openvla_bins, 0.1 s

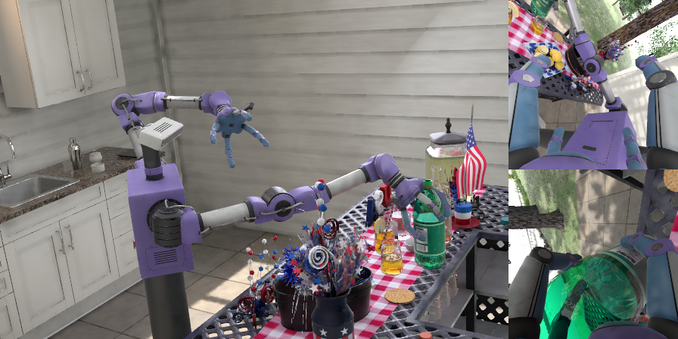R 631 175 2182, 68 69 -24, 7 27 96, 95, tips 0 -40 175, 81 -4 179, -4 75 179, -35 3 177. L -54 -107 2434, 34 62 -71, 30 -79 -54, 195, tips 0 110 179, 110 0 179, 0 -110 179, -110 0 179. Camera 1056, -9 -95 -28

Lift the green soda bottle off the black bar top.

127 128 126 131 131 128 106 128 128 128 128 128 128 128 128 128 128 128 128 128 128 128 128 128 128 255 128 128 128 128 128 128 128 128 128 128 128 128
